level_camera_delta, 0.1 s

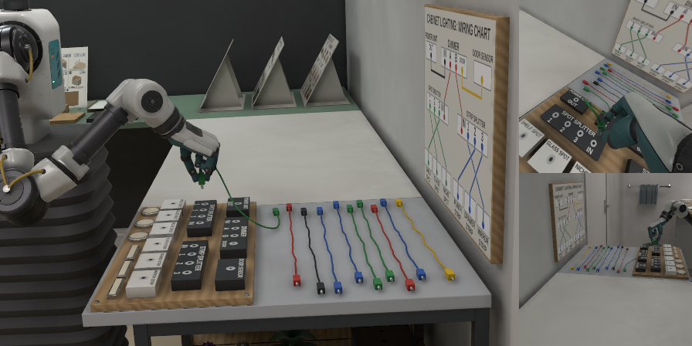R -147 403 1545, -7 95 29, 99 2 17, 1, tips 15 36 125, 16 59 126, 6 45 62, -10 42 56, -22 42 51. Base. Camera 1363, -1 25 97, 100 6 0

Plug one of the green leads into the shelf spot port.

R467502560525486508499t503515495i502483494m500500500r500500500l501499501 B500500500
